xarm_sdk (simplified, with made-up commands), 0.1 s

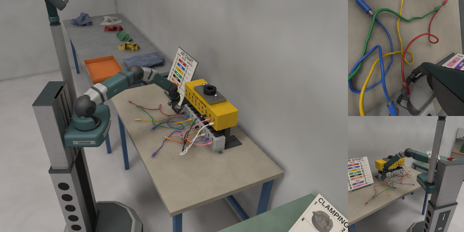R 573 462 866, 63 -22 -74, -44 69 -58, 2, tips 20 34 106, 19 58 107, 6 45 62. Base. Camera 516 -1315 2060, 0 83 -56, 100 0 -1
arm.set_servo_cartesian([572.6, 462.0, 866.1, -142.2, 19.9, -132.9])
arm.set_gripper_position(22)
arm.move_thumb(19.8, 34.0, 105.9)
arm.move_index(19.0, 57.6, 107.5)
arm.move_middle(6.4, 45.3, 61.7)
base.move(0.0, 0.0, 0.0)

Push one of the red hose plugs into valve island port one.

arm.set_servo_cartesian([575.3, 464.8, 866.3, -142.2, 21.6, -132.4])
arm.set_gripper_position(0)
arm.move_thumb(20.0, 42.6, 101.6)
arm.move_index(20.5, 47.9, 101.7)
arm.move_middle(6.4, 45.7, 61.4)
base.move(0.1, 0.0, 0.0)
